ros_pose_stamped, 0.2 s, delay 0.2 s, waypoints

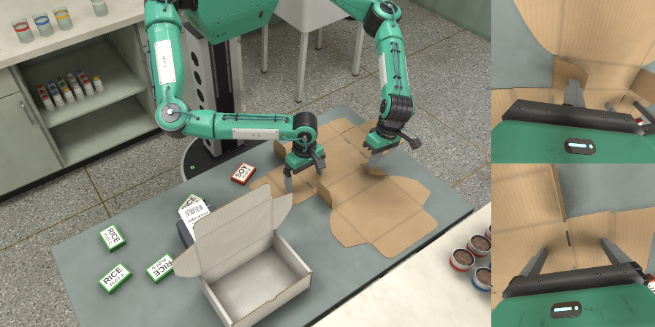R 653 -119 15, 8 0 -100, 0 -100 0, 110. L 739 77 40, 0 -23 -97, -1 -97 23, 0. Base. Camera 1301 -702 1048, -58 34 -74, 54 84 -5
right_pose: {position: {x: 0.6529, y: -0.1189, z: 0.0153}, orientation: {x: -0.999, y: -0.001, z: -0.042, w: 0.001}}
right_gripper: {position: 0.1098}
left_pose: {position: {x: 0.7389, y: 0.0770, z: 0.0397}, orientation: {x: 0.993, y: -0.004, z: 0.001, w: 0.116}}
left_gripper: {position: 0.0000}
base: {forward: 0.0000, left: 0.0000, turn_left: 0.000}

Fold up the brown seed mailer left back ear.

right_pose: {position: {x: 0.6528, y: -0.1189, z: -0.0024}, orientation: {x: -0.999, y: -0.002, z: -0.044, w: 0.006}}
right_gripper: {position: 0.1096}
left_pose: {position: {x: 0.7162, y: 0.1155, z: 0.0997}, orientation: {x: 0.993, y: -0.004, z: 0.002, w: 0.117}}
